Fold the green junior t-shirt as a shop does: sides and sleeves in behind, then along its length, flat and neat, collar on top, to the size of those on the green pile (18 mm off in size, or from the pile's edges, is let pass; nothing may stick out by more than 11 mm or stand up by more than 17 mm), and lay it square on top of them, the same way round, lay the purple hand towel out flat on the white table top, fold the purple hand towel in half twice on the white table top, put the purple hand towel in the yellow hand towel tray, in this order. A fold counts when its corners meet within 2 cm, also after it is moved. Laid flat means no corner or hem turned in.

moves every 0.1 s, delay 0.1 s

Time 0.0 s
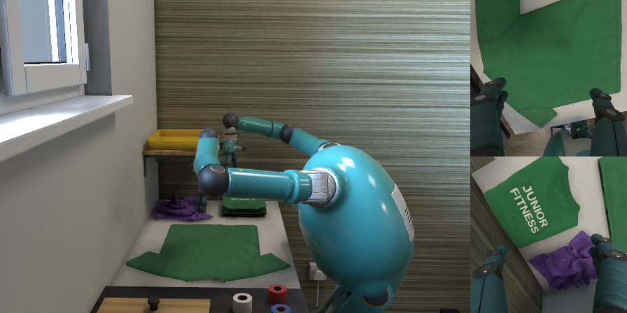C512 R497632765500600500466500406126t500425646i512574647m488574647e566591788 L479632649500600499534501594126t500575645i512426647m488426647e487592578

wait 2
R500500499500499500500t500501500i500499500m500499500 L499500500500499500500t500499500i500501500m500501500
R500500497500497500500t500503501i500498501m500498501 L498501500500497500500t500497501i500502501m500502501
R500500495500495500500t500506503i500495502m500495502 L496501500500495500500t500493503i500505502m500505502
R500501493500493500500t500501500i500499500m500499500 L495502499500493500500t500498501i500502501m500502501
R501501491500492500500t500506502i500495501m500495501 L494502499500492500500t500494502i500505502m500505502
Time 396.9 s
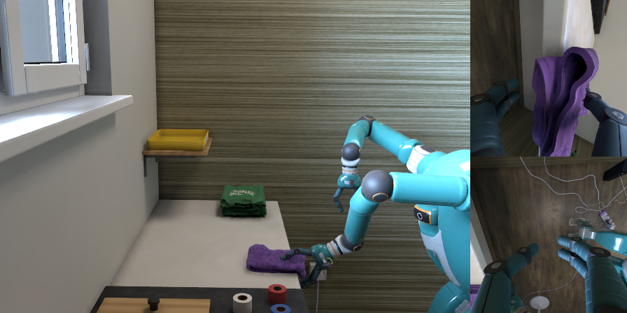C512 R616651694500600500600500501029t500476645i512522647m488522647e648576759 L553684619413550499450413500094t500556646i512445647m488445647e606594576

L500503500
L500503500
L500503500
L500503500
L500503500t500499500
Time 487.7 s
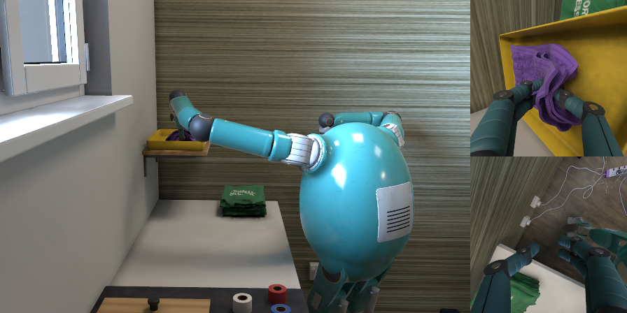C512 R606631771500600500556500417029t500476645i512522647m488522647e680573776 L445587745500574567500567426009t500512644i512486646m488487646e475562641

L497502503498500500500
L497503502497500500500
L497503502497500501500
L497503503497500501500
L497503503497500500500
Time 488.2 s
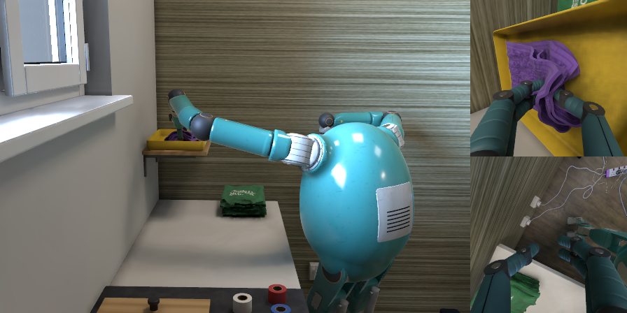C512 R606631771500600500556500417029t500476645i512522647m488522647e680573776 L444588747500577564500564423009t500512644i512486646m488487646e476562644

L498504502
L498504502498500500500
L498504502497500500500
L498504502497500500500
L498504502
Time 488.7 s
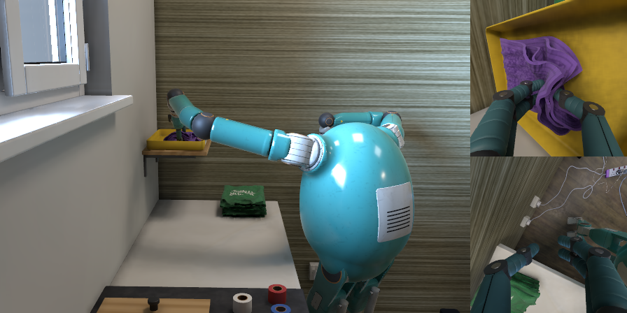C512 R606631771500600500556500417029t500476645i512522647m488522647e680573776 L443590748500580560500560420009t500512644i512486646m488487646e476562648

L499503501
L499502500499500500500
L499502500
hold
hold
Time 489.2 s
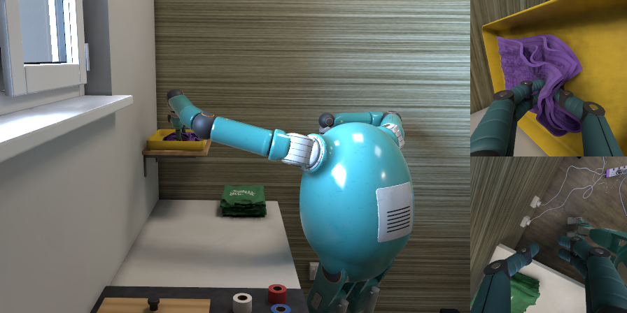C512 R606631771500600500556500417029t500476645i512522647m488522647e680573776 L442591748500581559500559419008t500512644i512487646m488487646e477562650

hold
L500501500
hold
L500499499499499500500
L501498498
L501498497
L501497497499500500500
L501496497
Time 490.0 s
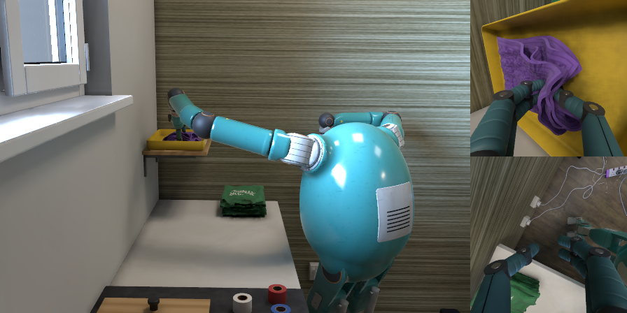C512 R606631771500600500556500417029t500476645i512522647m488522647e680573776 L443590747500581558500558419009t500512644i512487646m488487646e477561649

L502497497498500500500
L502498496
L501498496498500500500
L501498495498499500500
L502499495498500500500
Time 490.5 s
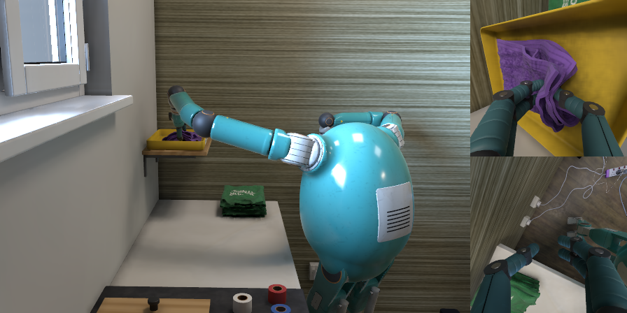C512 R606631771500600500556500417029t500476645i512522647m488522647e680573776 L443589745500583555500555417009t500512644i512487646m488487646e477560649

L502499495497500500500
L501499495497500500500
L501499495498500500500
L501499495498500500500
L502499496498500500500
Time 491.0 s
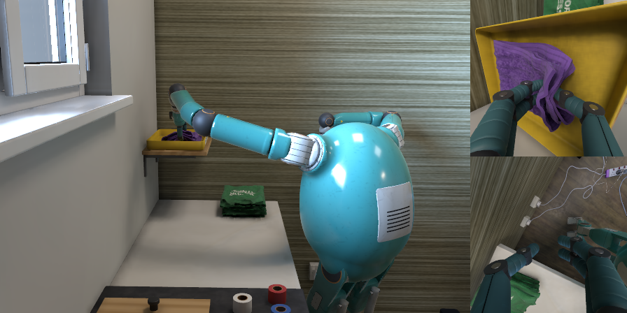C512 R606631771500600500556500417029t500476645i512522647m488522647e680573776 L444588742499586552501552414009t500513645i512487646m488487646e477559648

L501500497
L501501497499500500500
hold
L500500499
hold
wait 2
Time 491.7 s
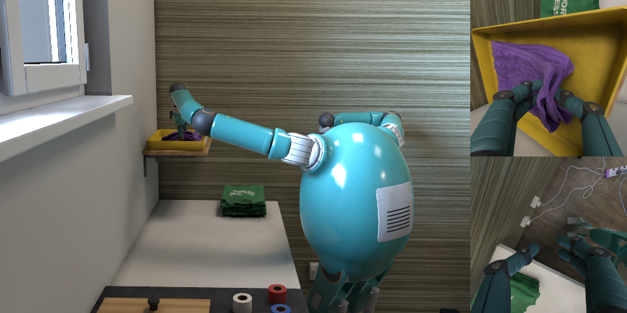C512 R606631771500600500556500417029t500476645i512522647m488522647e680573776 L445588740499587550501550413009t500513645i512487646m488487646e477558647

Lt500495498i500503499m500503499
Lt500501500i500499500m500499500
L501500501t500505501i500496501m500496501
L501500502t500506501i500496501m500495501
L501501502t500510501i500491501m500490501
L501501502499501500500t500506500i500496500m500496500
L501501502t500508500i500493500m500493500
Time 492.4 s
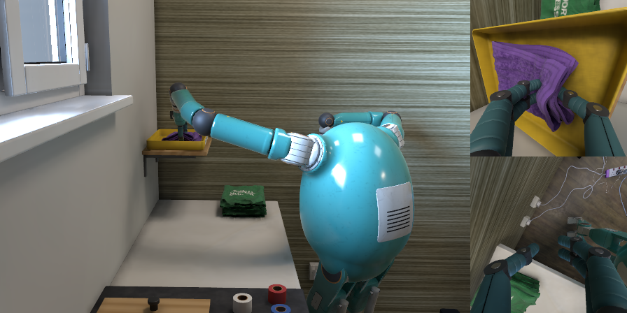C512 R606631771500600500556500417029t500476645i512522647m488522647e680573776 L445588741500587550500550413026t500522646i512479647m488479647e477558648

L501501502499500500500t500502500i500498500m500498500
L501501502498500501500t500505500i500493500m500493500
L501500502498500501500t500502500i500497500m500497500
L501500501498500501500t500506500i500493500m500493500
L501500501498500502500t500502500i500497500m500498500
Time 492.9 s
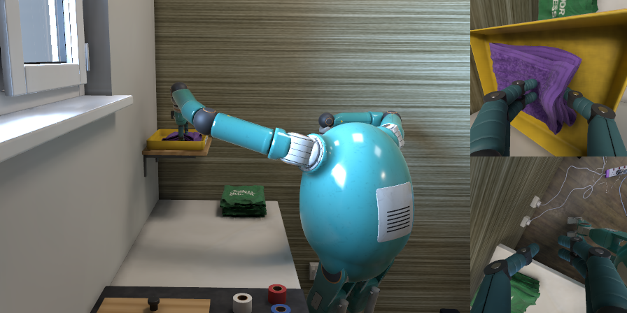C512 R606631771500600500556500417029t500476645i512522647m488522647e680573776 L446589742499588547499547412038t500528646i512473647m488473647e478558650

L501500501498500502500t500507500i500493500m500493500
L501500501498500501500t500502500i500498500m500498500
L500501501498500501500t500507500i500493500m500493500
L500501501498500501500t500502500i500498500m500497500
L500500501498500501500t500507500i500492500m500492500
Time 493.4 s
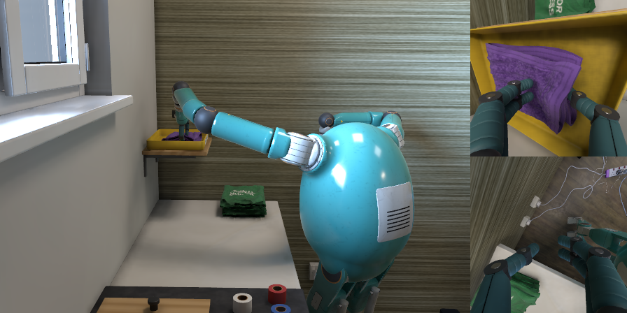C512 R606631771500600500556500417029t500476645i512522647m488522647e680573776 L446589742497590544498543410052t500535646i512466647m488467647e478557652

L501500501498500501500t500502500i500497500m500497500
L501500501498500502500t500507500i500493500m500493500
L501500501498500502500t500503500i500497500m500498500
L501500500498500501500t500506500i500494500m500494500
L500500500498499501500t500503500i500497500m500497500
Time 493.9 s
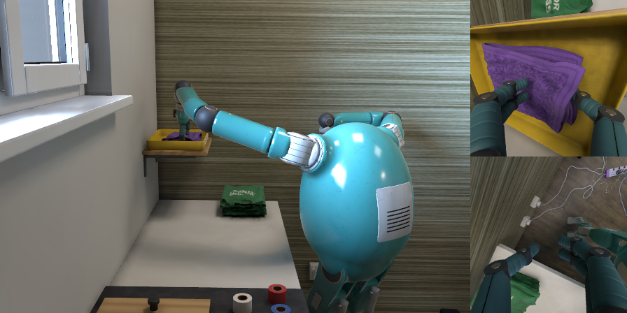C512 R606631771500600500556500417029t500476645i512522647m488522647e680573776 L446589743494591540497540408064t500541646i512460647m488460647e479556654

L500500500498499501500t500505500i500494500m500494500
L501501501498500501500i500497500m500497500
L501501501498500502500t500505500i500495500m500495500
L501500500498500502500
L501500500498500501500t500505500i500495500m500495500
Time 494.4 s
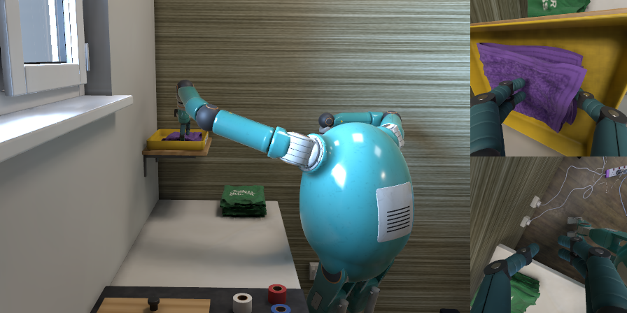C512 R606631771500600500556500417029t500476645i512522647m488522647e680573776 L446589743492593537497537407075t500547646i512455647m488455647e479556655

L500500500498500501500
L500500501498500501500t500504500i500496500m500496500
L501500501498500501500m500497500
Lt500503500i500497500m500497500
L500500500499499501500m500497500
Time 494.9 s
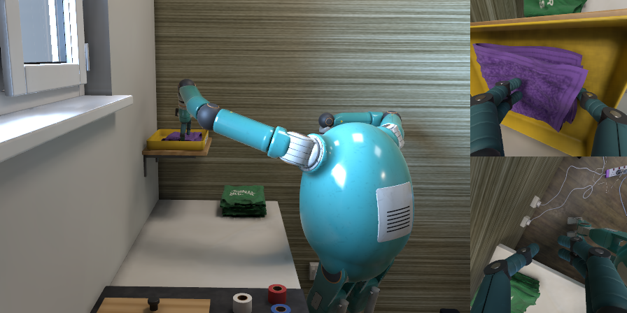C512 R606631771500600500556500417029t500476645i512522647m488522647e680573776 L447589743490594534496533406085t500552646i512450647m488450647e480555657

hold
L500500500499500501500
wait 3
Li500499500
hold
L500500499499500500500t500501500i500498500m500499500
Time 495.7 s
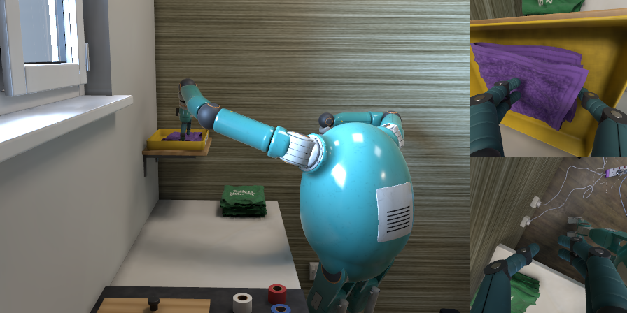C512 R606631771500600500556500417029t500476645i512522647m488522647e680573776 L447589743489594532496532405089t500553646i512448647m488447647e481554658

hold
L500499499498500501500t500502500
L500498498497500501500t500501499
L501497498497500501500t500502499i500498499m500498499
L501497498497500501500m500498500
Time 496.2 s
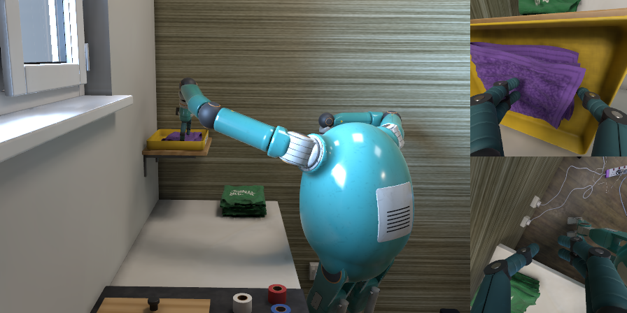C512 R606631771500600500556500417029t500476645i512522647m488522647e680573776 L447589742488595529496529404091t500555646i512447647m488447647e481554659

L500496498498499501500t500501500i500499500m500499500
L499496498
L499495498501500501500
L499494498t500498500
L499494498501501501500t500499500i500501500m500501500
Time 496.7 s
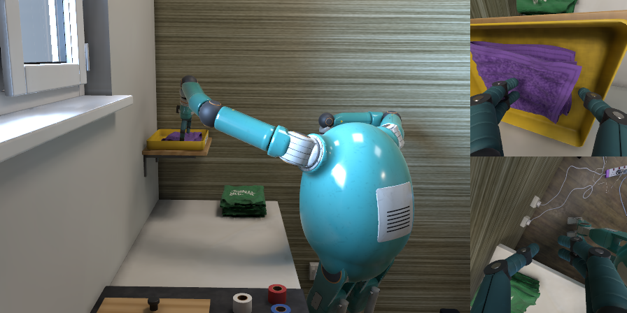C512 R606631771500600500556500417029t500476645i512522647m488522647e680573776 L446586741486595528496527404094t500556645i512445647m488445647e482552659

L500495499501501501500
L500495499502500501500
L499494499
L499494499501500500500t500498500i500501500m500502500
L499494500501500500500t500494500i500504500m500504500
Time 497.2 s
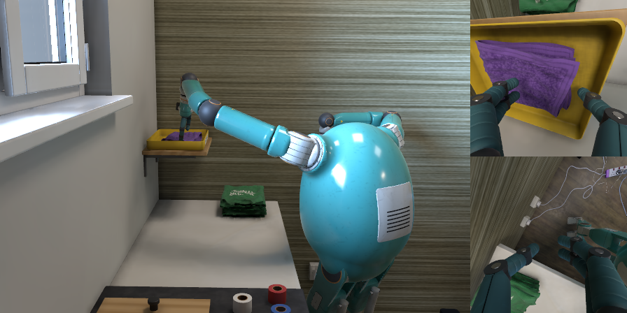C512 R606631771500600500556500417029t500476645i512522647m488522647e680573776 L446583740485594530495529405092t500555645i512446647m488446647e481551657

L498495499501500501500t500498500i500501500m500501500
L498495499502500501500t500501500
L498495499502501501500
L497495499502501501500
L498497500502500501500
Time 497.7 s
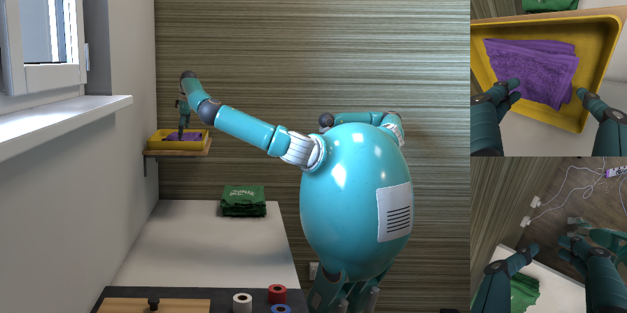C512 R606631771500600500556500417029t500476645i512522647m488522647e680573776 L445580740484593533494532405089t500554645i512447647m488448647e481551656

hold
L500500500
hold
Lt500499500
L498499499501500501500i500501500
L495497499502501502500i500500499m500501500
L492496499503501502500i500501500
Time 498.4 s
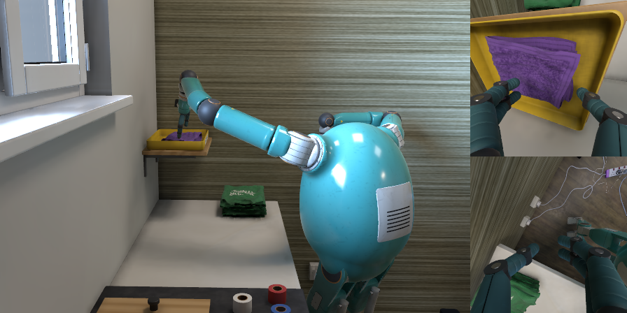C512 R606631771500600500556500417029t500476645i512522647m488522647e680573776 L444579740482592535493534406089t500553645i512448647m488448647e481550654

L490497499503500502500
L489498499503500503500
L489497499503501503500
L488497499503501502500
L487498499503501502500
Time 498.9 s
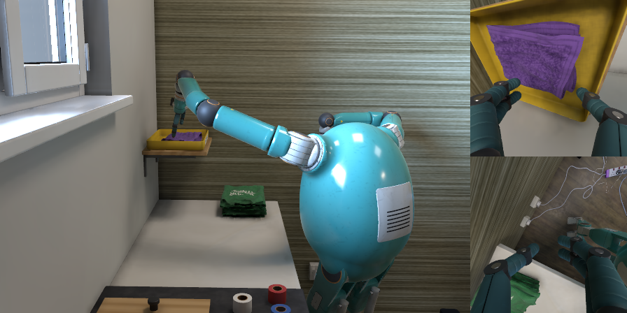C512 R606631771500600500556500417029t500476645i512522647m488522647e680573776 L438577739478589540490539408088t500553645i512448647m488448647e480551652

L488499499504501503500t500497500i500502500m500502500
L489499499504500503500t500494500i500505500m500505500
L489499500503500502500t500498500i500501500m500502500
L490501501502501502500t500501500m500499500
L491502501502501502500m500498500
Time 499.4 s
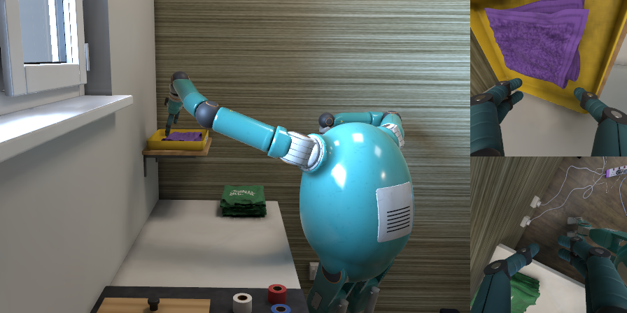C512 R606631771500600500556500417029t500476645i512522647m488522647e680573776 L431577739475585546487544411083t500550645i512450647m488451647e479552651

L492503501e501499498
L493503501501500501500
L495502501501500502500
L496503501501500501500
L496503500
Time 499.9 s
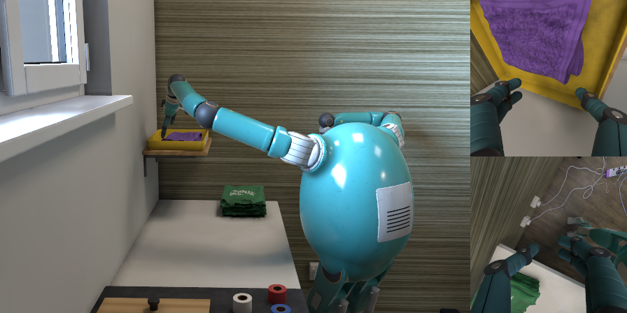C512 R606631771500600500556500417029t500476645i512522647m488522647e680573776 L428578740473584548485545412085t500552645i512450647m488450647e479552650

L497502500
L498501501501501501500
hold
L500500500500500500500
hold
hold
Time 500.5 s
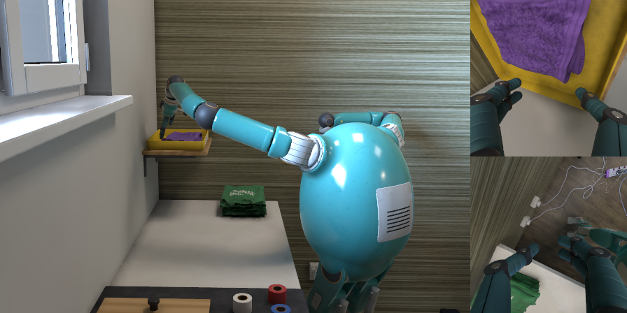C512 R606631771500600500556500417029t500476645i512522647m488522647e680573776 L427579740473583549485546413085t500552645i512450647m488450647e479553650

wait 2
L501501500
L501502500
L501503500t500499500i500501500m500501500
L501504500
L501504500501500499500t500498500
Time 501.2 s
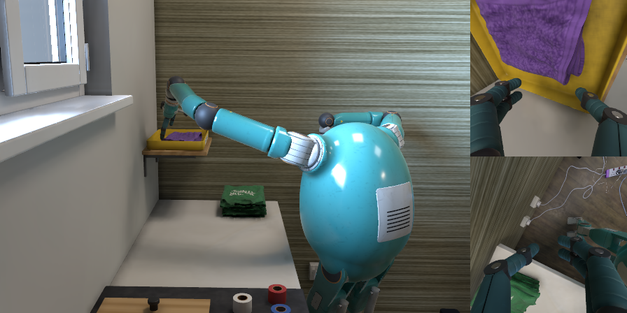C512 R606631771500600500556500417029t500476645i512522647m488522647e680573776 L428580740473583549485546413084t500551645i512450647m488450647e479554650

L501505500t500495500i500503500m500503500
L502505501t500500501i500499500m500501500
L502505502t500497500i500502500m500503500
L502505503501500499500t500502500i500500499m500501500
L501505503t500498500i500503500m500503500
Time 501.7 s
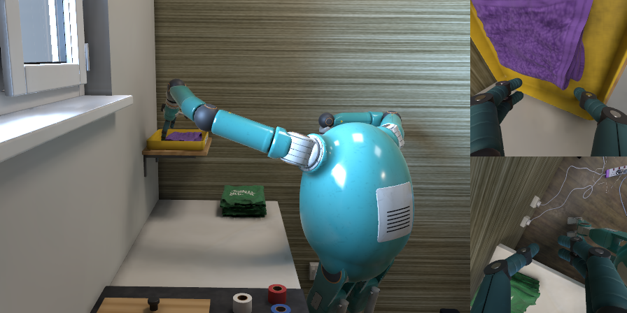C512 R606631771500600500556500417029t500476645i512522647m488522647e680573776 L428583741474583549485547413080t500549646i512451647m488452647e478555649

L500504503501500499500t500498500i500503500
L500503504501500499500m500503500
L500503505502501499500t500494500i500505500m500505500
L500502505502501499500t500501500i500501500m500501500
L500502503502500499500t500498500i500503500m500503500
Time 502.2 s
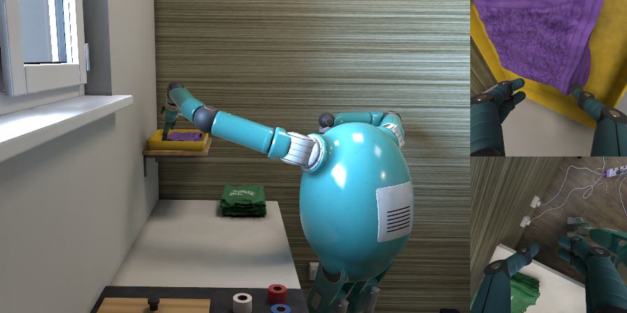C512 R606631771500600500556500417029t500476645i512522647m488522647e680573776 L429585743476582552485550415072t500545646i512456647m488456647e478556649

L500501502503500499500t500499500i500502500
L500500501503501498500t500497500
L500500501503501498500t500498500i500502500m500502500
L499500501503501499500i500502500m500502500
L499500501502501499500t500495500i500505500m500505500
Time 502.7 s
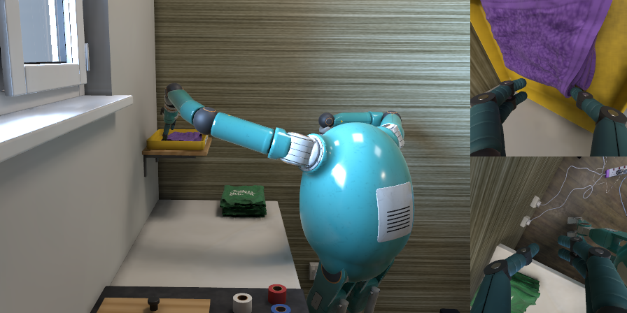C512 R606631771500600500556500417029t500476645i512522647m488522647e680573776 L428585744479580557486555418068t500543646i512458647m488458647e477558648

L500500500502501499500t500500499i500501500m500501500
L500501500503501498500t500496500i500503500m500503500
L499501500503500498500i500502500m500502500
L499500500503500499500t500495500i500505500m500504500
L500500501503501499500t500498500i500502500m500502500
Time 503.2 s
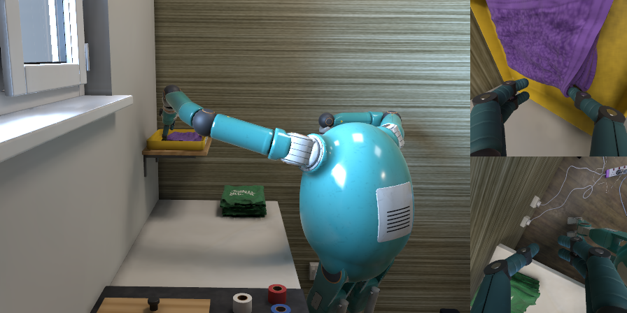C512 R606631771500600500556500417029t500476645i512522647m488522647e680573776 L428585744481578560487559420061t500539646i512461647m488462647e477559647

L499500500502501499500t500495499i500505499m500505499
L499500500502500499500t500499500i500501500m500501500
L499500500502500499500t500496500i500503500m500503500
Lt500499500i500500501m500501500
L499500500501500499500t500496500i500503500m500503500
